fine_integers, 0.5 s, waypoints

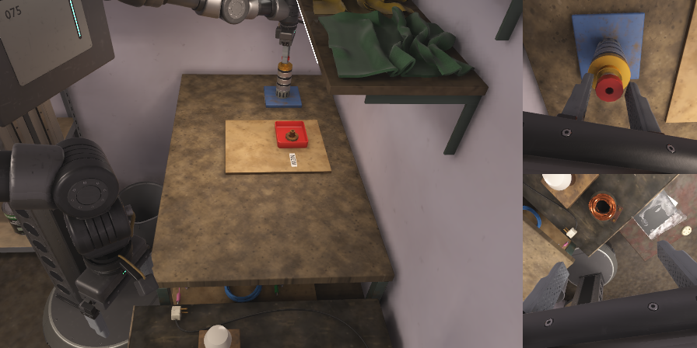R 538 -333 284, 0 0 -100, 0 -100 0, 110. L 378 817 188, 0 0 -100, 23 -97 1, 40. Base. Camera 880 -578 929, -28 68 -68, 91 42 4
53846,-33322,28448,-31415,-15,5,11000,37818,81694,18848,31161,3579,68,4042,0,0,0

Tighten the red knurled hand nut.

53834,-33309,28463,-31413,-14,2,11000,37763,81664,18878,30852,5643,60,42,0,0,-1
